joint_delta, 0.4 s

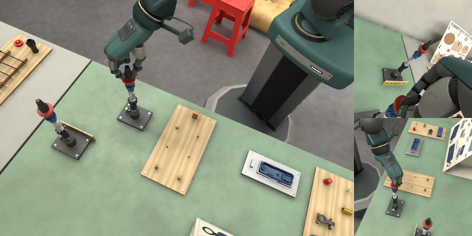R joints 18 23 96 24 1, 645 -172 224, 1 1 -100, 95 -32 0, 6, tips 16 32 124, 15 62 125, 7 44 63. Torso joints 587. Camera 831 161 718, -35 -30 -89, -75 66 7

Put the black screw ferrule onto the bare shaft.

R499502497504490505t499495500i501505500m500500503
